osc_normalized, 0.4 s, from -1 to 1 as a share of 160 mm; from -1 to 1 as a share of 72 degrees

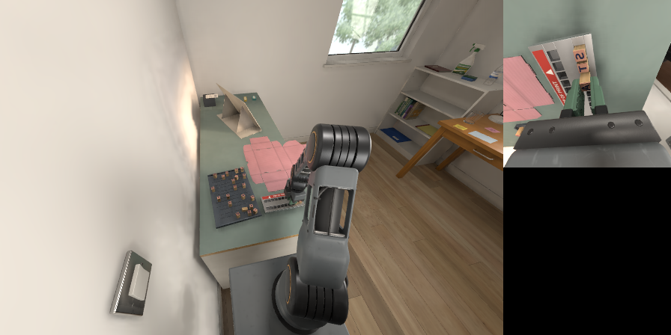R 422 -131 59, 0 0 -100, -100 -2 0, 14. Base. Head -11 46. Camera 19 150 746, 68 -14 -72, -20 -98 0

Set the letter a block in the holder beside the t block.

[-0.001, 0.004, -0.088, 0.000, 0.000, 0.000, 0.81, 0.000, 0.000, 0.000, 0.000, 0.000]
